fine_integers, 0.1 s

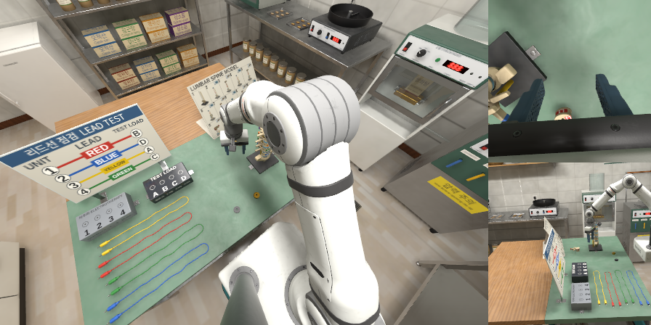R 191 557 140, 0 -1 -100, -84 55 -1, 61. Base. Head 52 60. Camera -36 203 754, 31 40 -86, 79 -61 0
19133,55673,14019,14888,-27594,202,6139,0,0,0,9085,10402

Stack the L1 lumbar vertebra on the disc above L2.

21650,60466,11585,16168,-26828,65,6139,-2,1,0,9065,10397
